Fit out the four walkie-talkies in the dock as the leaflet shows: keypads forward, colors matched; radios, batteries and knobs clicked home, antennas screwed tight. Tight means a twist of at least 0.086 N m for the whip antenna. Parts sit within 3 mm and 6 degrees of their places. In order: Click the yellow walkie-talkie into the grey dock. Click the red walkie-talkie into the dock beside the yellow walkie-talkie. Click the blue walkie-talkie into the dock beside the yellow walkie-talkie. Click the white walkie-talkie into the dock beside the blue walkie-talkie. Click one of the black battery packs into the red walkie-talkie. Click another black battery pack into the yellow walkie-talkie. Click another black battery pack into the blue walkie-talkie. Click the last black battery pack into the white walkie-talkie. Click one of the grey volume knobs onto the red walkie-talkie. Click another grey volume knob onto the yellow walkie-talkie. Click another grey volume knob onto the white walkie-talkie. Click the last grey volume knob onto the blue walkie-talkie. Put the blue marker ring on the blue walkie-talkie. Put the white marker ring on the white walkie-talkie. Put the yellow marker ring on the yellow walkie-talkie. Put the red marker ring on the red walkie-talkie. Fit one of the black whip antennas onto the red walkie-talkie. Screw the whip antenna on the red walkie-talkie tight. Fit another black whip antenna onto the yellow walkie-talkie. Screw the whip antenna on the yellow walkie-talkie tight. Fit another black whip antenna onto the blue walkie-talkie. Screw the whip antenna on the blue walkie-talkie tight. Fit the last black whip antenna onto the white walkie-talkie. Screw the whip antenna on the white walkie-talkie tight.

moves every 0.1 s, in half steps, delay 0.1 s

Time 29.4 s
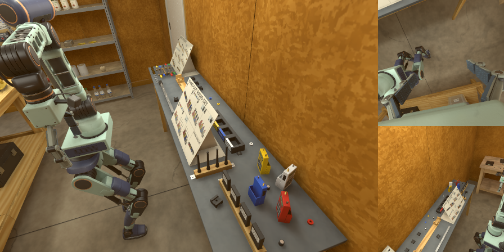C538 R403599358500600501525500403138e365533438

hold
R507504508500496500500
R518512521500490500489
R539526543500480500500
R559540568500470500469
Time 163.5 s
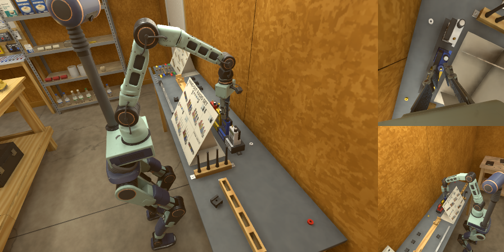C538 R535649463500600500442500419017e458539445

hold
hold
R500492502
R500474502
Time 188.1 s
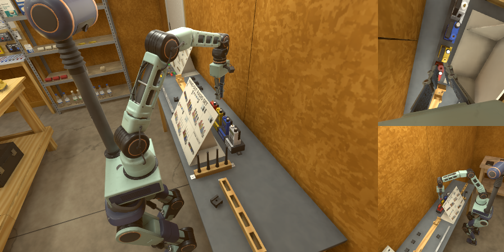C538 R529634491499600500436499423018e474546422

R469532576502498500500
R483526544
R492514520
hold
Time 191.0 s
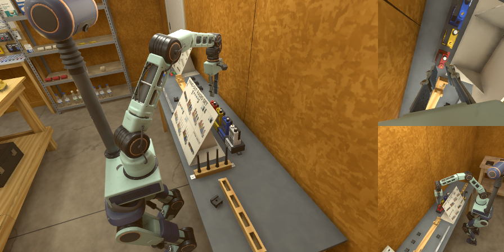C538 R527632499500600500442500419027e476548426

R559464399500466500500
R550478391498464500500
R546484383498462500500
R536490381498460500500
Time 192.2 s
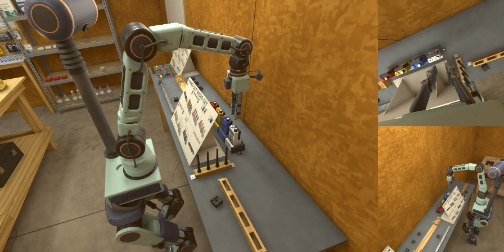C538 R539626424500600501523501403027e457533393

R461564411498470502500
R467566434498478502500
R477552460498488500500
R488530480498494500500
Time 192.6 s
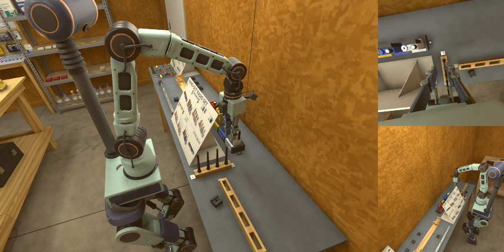C538 R532637407499600501541501409027e453532391

R496512492
hold
hold
hold
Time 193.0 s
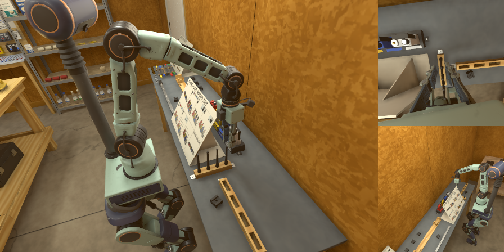C538 R531641404500600500543500410027e453532390

hold
R496520500
R490538500502500498500
R492548498
R496546498
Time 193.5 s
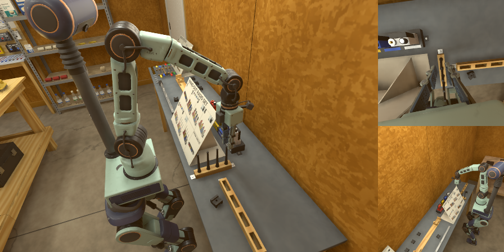C538 R530645405500600500543500410027e454532390

R500532500
R500514500500500500473
R498504500
hold
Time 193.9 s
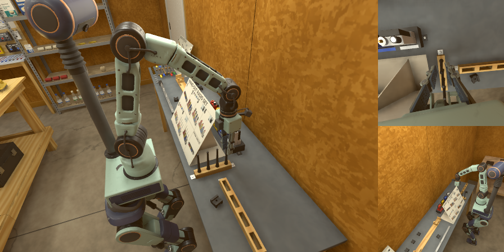C538 R529652404500600501543501410027e457533390

hold
hold
hold
R502496500
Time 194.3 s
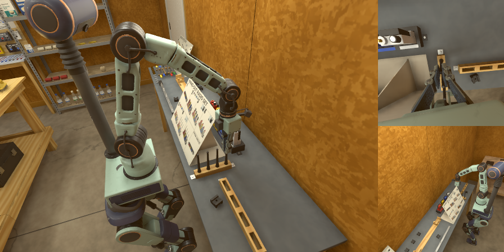C538 R529653404500600501543501410008e457533390

R500484500
R500466500
R502436504500496500500
R506408510500492500500
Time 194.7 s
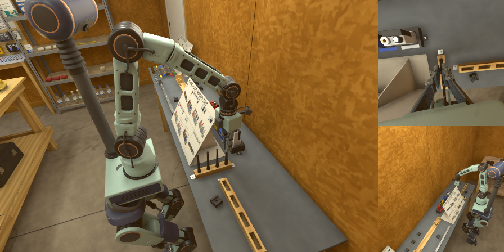C538 R529649405500600501543500410008e455532390

R514394528498476502500
R527394548498458502500
R537404569498440502500
R541416585500426500500
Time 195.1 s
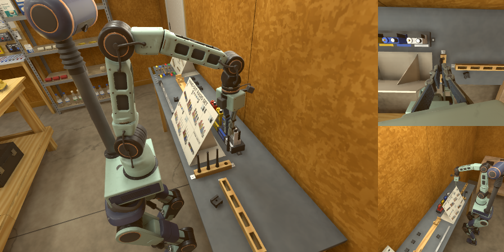C538 R532627410500600500558500419008e450531391

R539432599500412500500
R536444610500404500500
R530456616500400500500e568522517
R522466618500396500500
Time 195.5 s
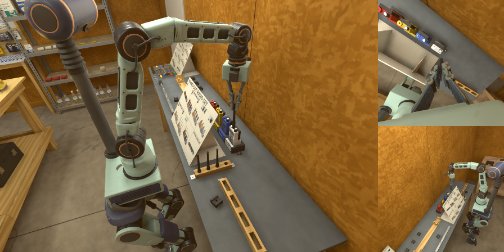C538 R540611430500600500595500468008e460534394

R512476614502396500500
R502482618502394500500
R494488618500396500500
R484494616500396500500
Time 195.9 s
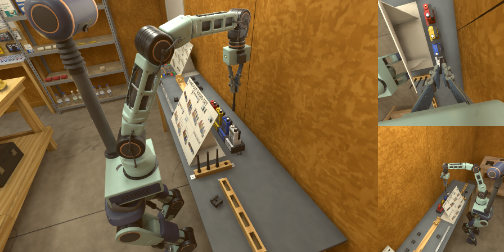C538 R543605455500600500590500543008e474539400

R474502612502398500500
R464508613502396500500
R453516609502400500500
R447524607502402500500
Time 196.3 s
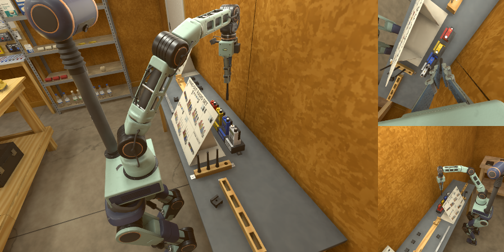C538 R537605479499600500534500594008e483547411

R443534599502408500500
R445542585500420500500
R459538559502444500500
R474528532502468500500
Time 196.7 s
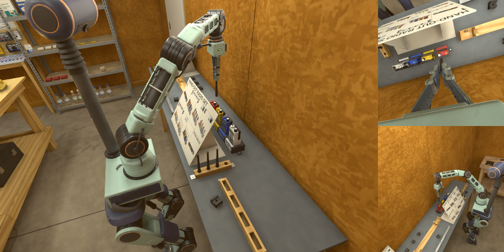C538 R526612500499600499467500594008e486554423

R490514512
hold
hold
R500500498500500500500
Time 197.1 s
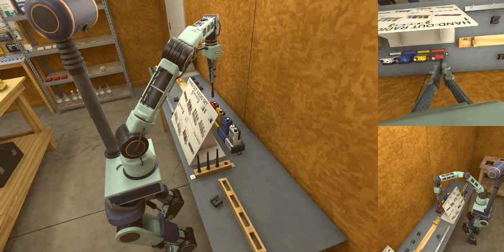C538 R522616505499600500454500589008e486555425

hold
R498508498500500502500
R498516496498500504500
R500518498
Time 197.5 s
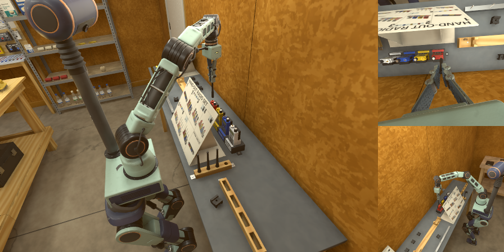C538 R522617505499600500454499589008e486555424

R500516500
R500516500
R500518500500508500500
R500512500500546500500
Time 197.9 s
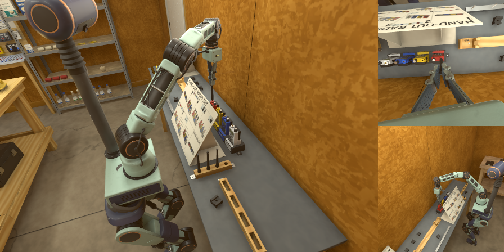C538 R522620504498600499454499589008e487555424

R500506500500588500500
R502506502500608500500
R502506502500612500500
R502506500498612502500
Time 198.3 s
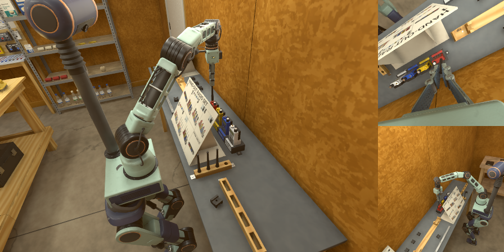C538 R522621505497600501506500600008e485554425

R502506500498612502500
R502506500498612500500
R502506500498612500500
R504506500498612502500
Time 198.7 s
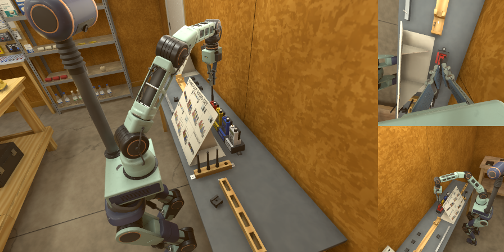C538 R522621505498600502583501555008e480552427

R504506500498614502500
R504506498498614500500
R504506498498612500500
R504506498498612502500
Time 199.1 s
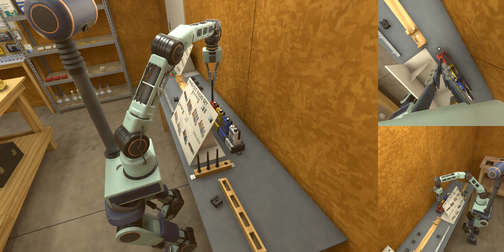C538 R522621505498600502599502486008e477551428

R504506498498612502500
R504506498498612500500
R504506496500612500500
R504506496500612502500
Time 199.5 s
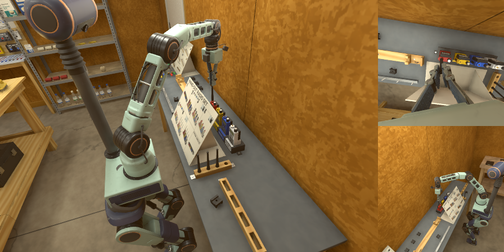C538 R522621505499600502556502417008e474550430

R502506496498614502500
R502506496498614502500
R502506496498612500500
R502506496498614500500
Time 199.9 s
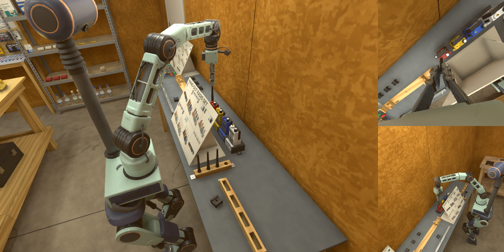C538 R522622505500600501477501403008e470549433

R502506496498612500500
R502506496498612500500
R502506496498612502500
R502506496498612502500e494502510
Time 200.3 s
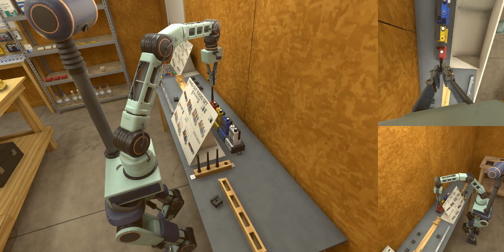C538 R522622504500600500412500452008e467549435

R500506498498604500500
R502506498498568500500
hold
hold
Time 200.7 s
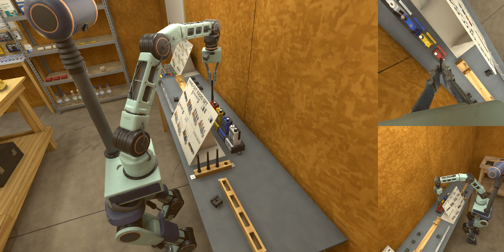C538 R522622504499600500402499518008e466550437

R502506496498502500500
hold
hold
R502500498
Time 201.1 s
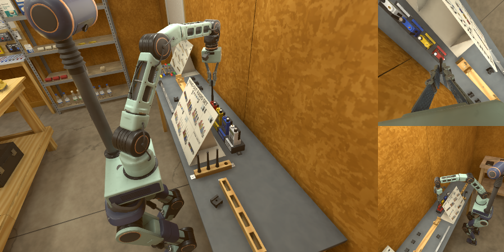C538 R522622504499600500402499521008e465549437

R502496498
hold
R502496496
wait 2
R502496496500500500518
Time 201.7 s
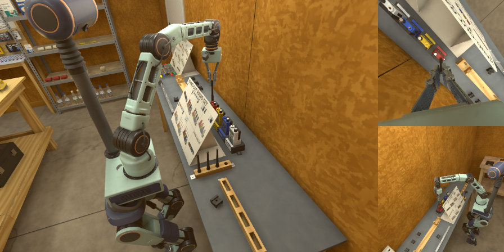C538 R522622504499600500402499521008e466550437

hold
hold
R500500502
hold
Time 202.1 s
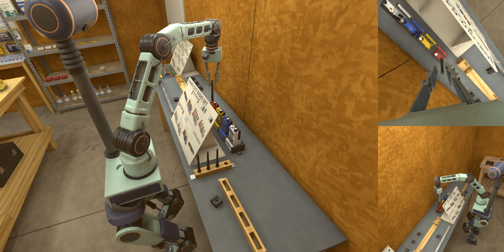C538 R522621504499600500402499521026e466550437

hold
R500500500500474500500
R500500500500430500500
R502504500502398500500
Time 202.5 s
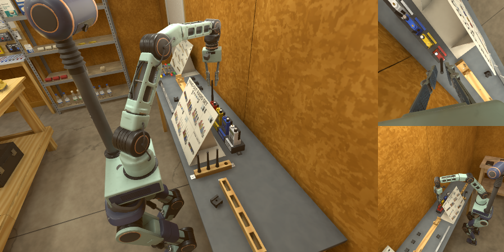C538 R522621504499600499400499497026e466550436

R502512502502386500500
R500516502502388500500
R500518502500388500500
R500518500500388500500
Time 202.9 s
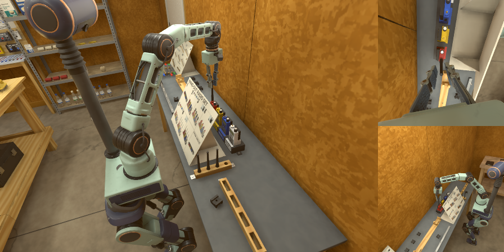C538 R522624504499600500429500430026e469549434

R500520502502386500500
R500520502502384500500
R498518502500386500500
R498518502500386500500
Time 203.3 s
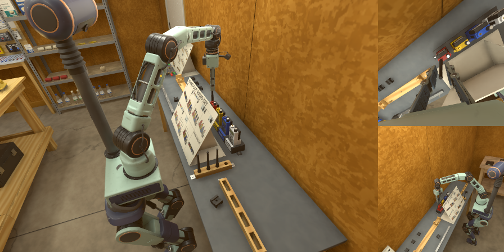C538 R522628505499600501506501400026e472550432

R500518500500388500500
R500518500500386500500
R498518500502388500500
R498518500502388500500
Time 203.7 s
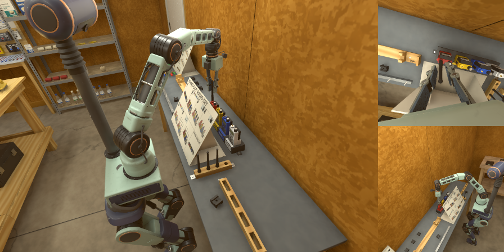C538 R522632505498600500579501439026e476551431

R500518500500388500500
R500518502500386500500
R500518500500386500500e526510486
R498518498502386498500e526510484
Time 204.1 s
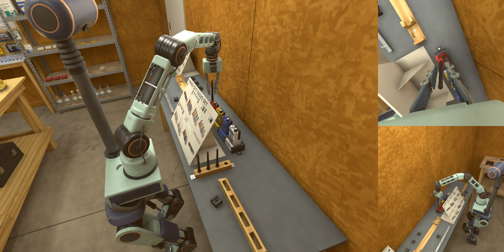C538 R522636505498600500598502519026e480552429

R500520500502388500500
R500518500500388500500
R500518500500386500500
R498516500502388500500
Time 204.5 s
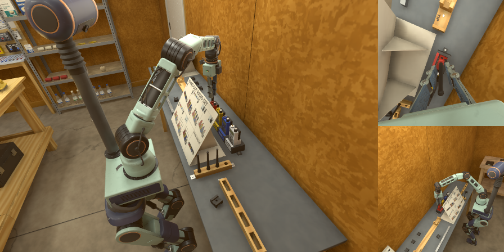C538 R522640505498600500551501586026e486555426

R500512500502386500500
R500508498500388498500
R500504500500386498500
R498500500500412500474
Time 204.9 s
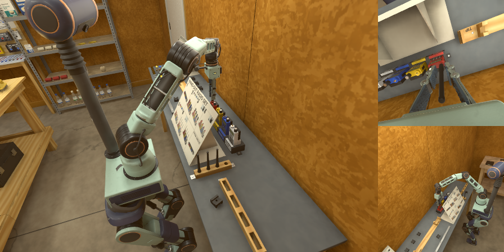C538 R522642505499600500470499595026e490558423

R500500500500456500500
hold
hold
hold
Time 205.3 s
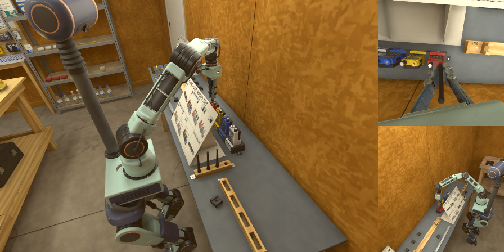C538 R522642505499600501443499582013e493559422

hold
R500500500500526502500
R500500500500570502500
R500500500500602500500
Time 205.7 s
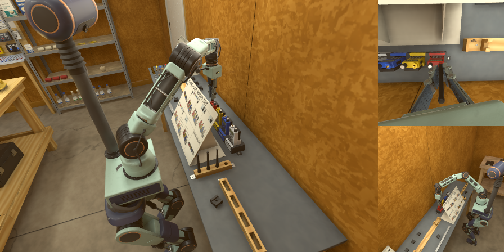C538 R522642505498600501456499590013e492559422

R500500500500612500500
R500500500500614500500
R500500500498614500500
R500500500498614500500
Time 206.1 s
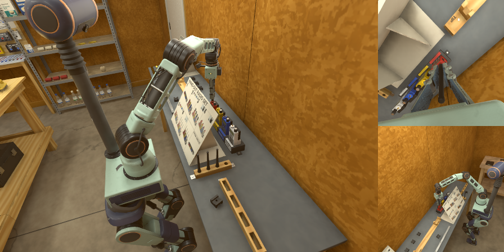C538 R522642505499600501537500593013e487556425

R500500500500614500500
R500500500500614500500
R500500500498612502500
R500498500498614502500
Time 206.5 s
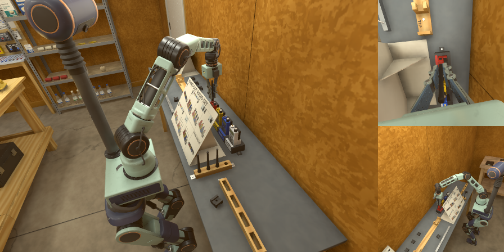C538 R522642505499600501594501534013e483554428

R500498498500614502500
R500498498500616500500
R500498498498612502500
R502498498498614502500
